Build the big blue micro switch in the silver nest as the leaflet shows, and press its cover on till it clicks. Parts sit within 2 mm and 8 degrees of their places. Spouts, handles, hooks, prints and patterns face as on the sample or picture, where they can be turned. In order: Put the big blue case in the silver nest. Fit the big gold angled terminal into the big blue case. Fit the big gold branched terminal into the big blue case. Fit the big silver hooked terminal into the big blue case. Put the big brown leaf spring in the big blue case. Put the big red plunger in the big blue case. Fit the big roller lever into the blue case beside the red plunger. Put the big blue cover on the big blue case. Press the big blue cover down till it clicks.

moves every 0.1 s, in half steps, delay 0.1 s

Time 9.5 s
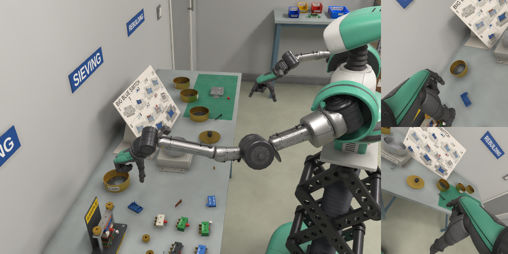C533 R579697613501600500409501542072t515488623i515605624m506544575r490540567l479539560e672659651 L445695478498600501580502440044t515494625i515413625m506456575r490460566l478461560e545664464

L499538502
L499564502
L496580502500498500500
L497590503
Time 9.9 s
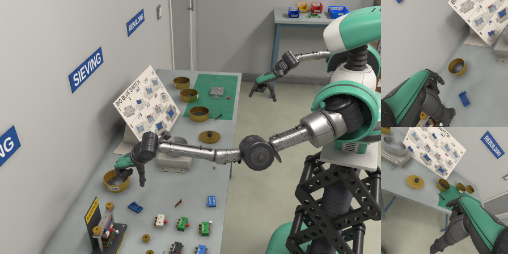C533 R579697613501600500409501542072t515488623i515605624m506544575r490540567l479539560e672659651 L444702478498600501580502440044t515494625i515413625m506456575r490460566l478461560e545666465

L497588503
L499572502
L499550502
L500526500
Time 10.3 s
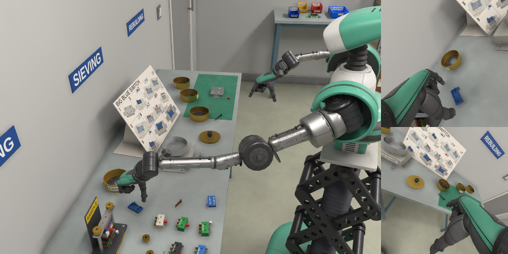C533 R579697613501600500409501542072t515488623i515605624m506544575r490540567l479539560e672659651 L444720479499600501581502441044t515494625i515413625m506456575r490460566l478461560e545667468

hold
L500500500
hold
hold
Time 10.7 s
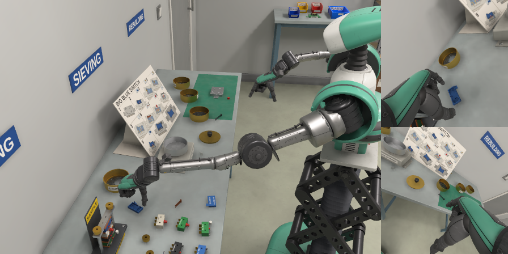C533 R579697613501600500409501542072t515488623i515605624m506544575r490540567l479539560e672659651 L443724479498600501581502441044t515494625i515413625m506456575r490460566l478461560e545667469

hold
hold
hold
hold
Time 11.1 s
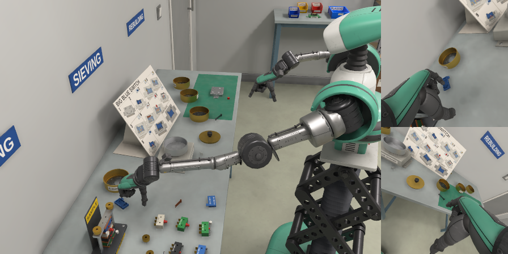C533 R579697613501600500409501542072t515488623i515605624m506544575r490540567l479539560e672659651 L443724479498600501581502441044t515494625i515413625m506456575r490460566l478461560e545667469

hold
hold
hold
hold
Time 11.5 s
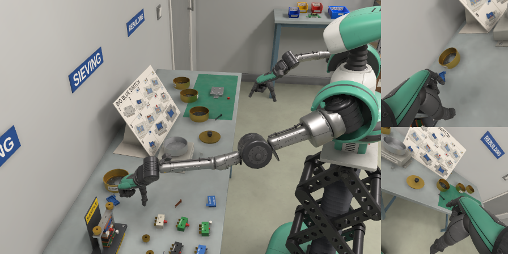C533 R579697613501600500409501542072t515488623i515605624m506544575r490540567l479539560e672659651 L443724479498600501581502441044t515494625i515413625m506456575r490460566l478461560e545667469

hold
L508486488
L519472474
L537472450502504501500
L553480432502506501500
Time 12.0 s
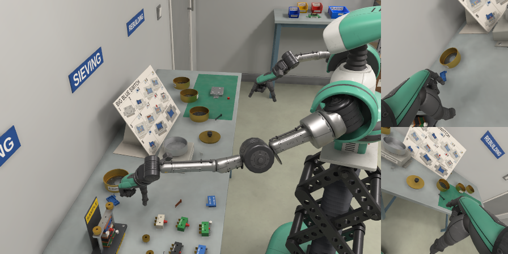C533 R579697613501600500409501542072t515488623i515605624m506544575r490540567l479539560e672659651 L445721477498600501581502441044t515494625i515413625m506456575r490460566l478461560e547671465

L561490420501508498500
L559496422501508498500
L549500434501506498500
L536502452500506500500
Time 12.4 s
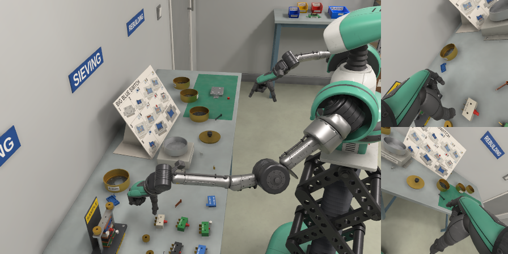C533 R579697613501600500409501542072t515488623i515605624m506544575r490540567l479539560e672659651 L456718462497600502578503437044t515494625i515413625m506456575r490460566l478461560e557681452

L518500476
L507500492
hold
hold
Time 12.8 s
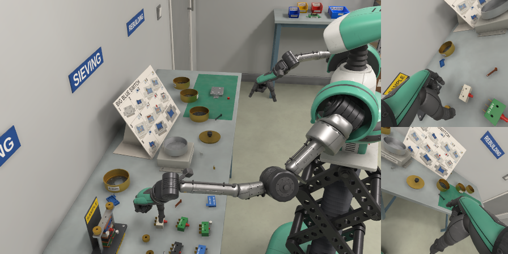C533 R579697613501600500409501542072t515488623i515605624m506544575r490540567l479539560e672659651 L461719456497600502576503435044t515494625i515413625m506456575r490460566l478461560e561682447

hold
B504498500
B512493500
B522488500
B530483499
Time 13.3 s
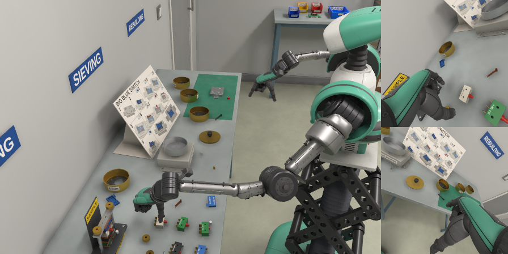C533 R579696613500600500409500542072t515488623i515605624m506544575r490540567l479539560e671659652 L460718456497600502576504435044t515494625i515413625m506456575r490460566l478461560e560682449

B535480499
B538478499
B538478500
B537479500
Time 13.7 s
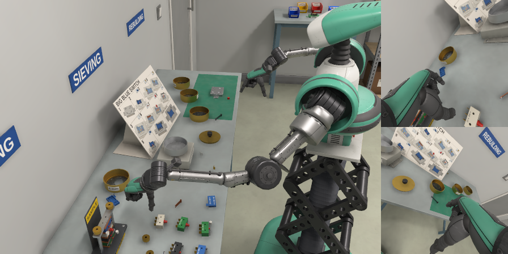C533 R569697628501600500409501542072t515488623i515605624m506544575r490540567l479539560e662659665 L450719471497600502576503435044t515494625i515413625m506456575r490460566l478461560e550682462

B533482500
B527485499
B519489499
B510494500
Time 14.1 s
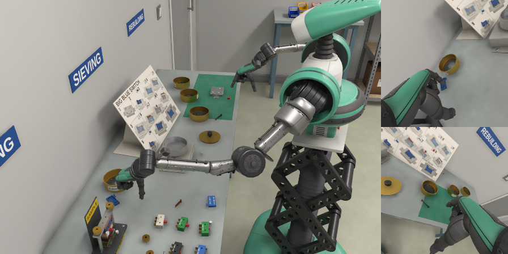C533 R559697641501600499409501543072t515488623i515605624m506544575r490540567l479539560e653659678 L441719485498600501576503435044t515494625i515413625m506456575r490460566l478461560e541682475

hold
hold
hold
hold
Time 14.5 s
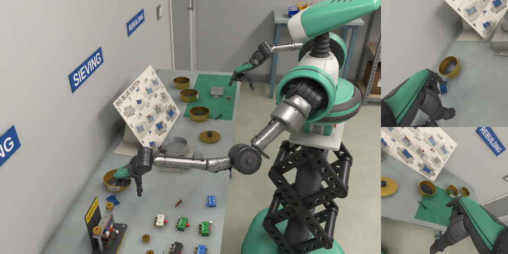C533 R558697643501600500409501542072t515488623i515605624m506544575r490540567l479539560e651659681 L440718486497600502576503435044t515494625i515413625m506456575r490460566l478461560e539682478

hold
hold
hold
hold
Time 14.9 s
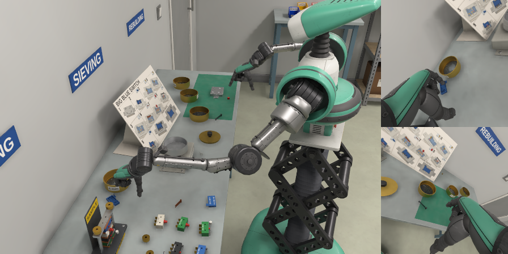C533 R558697643501600500410501543072t515488623i515605624m506544575r490540567l479539560e651659681 L439719487497600502576503435044t515494625i515413625m506456575r490460566l478461560e539682478

hold
hold
hold
hold
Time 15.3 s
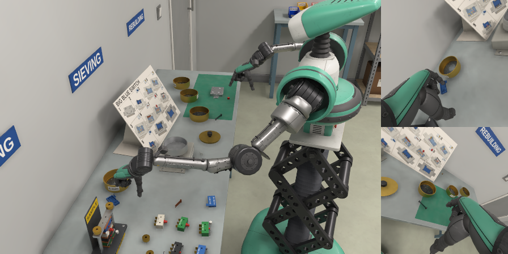C533 R558697643501600500409501543072t515488623i515605624m506544575r490540567l479539560e651659681 L440719486497600502576503435044t515494625i515413625m506456575r490460566l478461560e539682478

hold
R500500500 L510498482500494500500
R499500502 L521498466500488500500
R499500502 L526500457500486500500
L525500461500486500500
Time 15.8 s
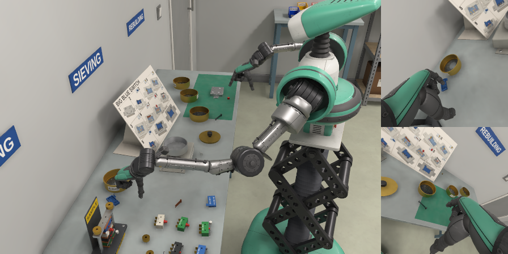C533 R558697643501600500409501543072t515488623i515605624m506544575r490540567l479539560e651659681 L441718483497600501578503438044t515494625i515413625m506456575r490460566l478461560e542684475

L515498476
L505498491
hold
hold
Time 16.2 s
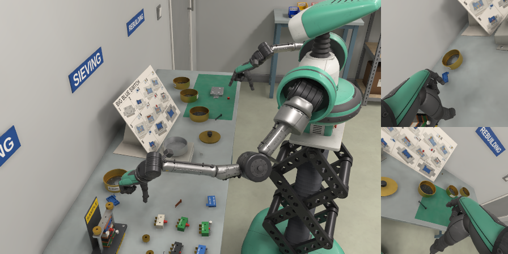C533 R558697643501600500409501543072t515488623i515605624m506544575r490540567l479539560e651659681 L445718478497600501582503443044t515494625i515413625m506456575r490460566l478461560e546685472

B499502498
B495508491
B490516482
L501502496501500498500 B485524472
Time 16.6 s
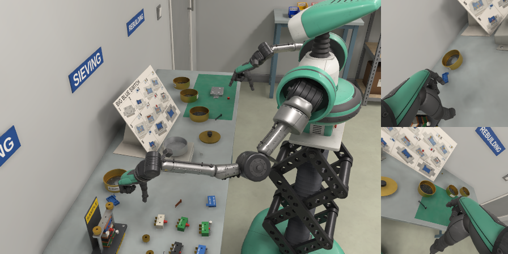C533 R559697643501600499410501543072t515488623i515605624m506544575r490540567l479539560e652659679 L444718479497600501582503442044t515494625i515413625m506456575r490460566l478461560e545685472

L502502491 B481531465
B478536460
B477538457
B478538457
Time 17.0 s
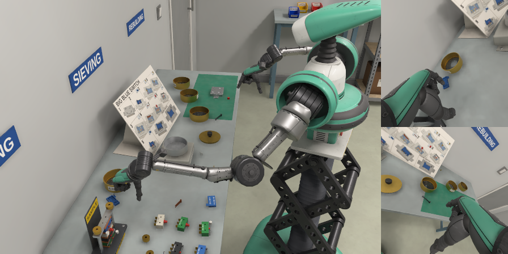C533 R569697634501600499414501552072t515488623i515605624m506544575r490540567l479539560e665659662 L439718481498600502576503435044t515494625i515413625m506456575r490460566l478461560e538685465

B479536459
B481532464
B484526470
L500498503 B489518479
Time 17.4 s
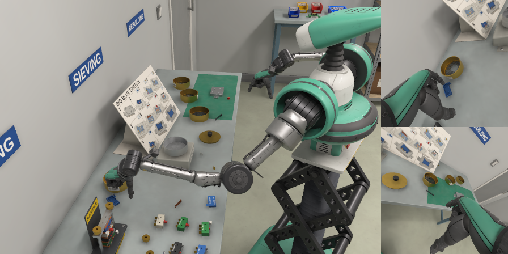C533 R579697622501600500421501561072t515488623i515605624m506544575r490540567l479539560e678659638 L432719486498600502567503426044t515494625i515413625m506456575r490460566l478461560e529685458

B494510489
hold
hold
hold
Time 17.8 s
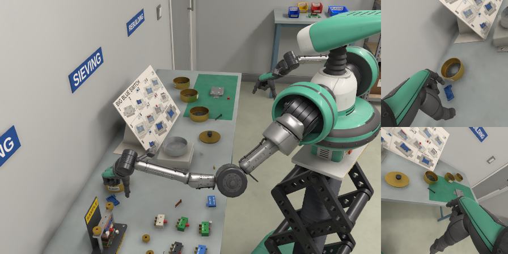C533 R582697618501600500424501565072t515488623i515605624m506544575r490540567l479539560e682659630 L430719487499600502564503424044t515494625i515413625m506456575r490460566l478461560e526685456

hold
hold
hold
hold
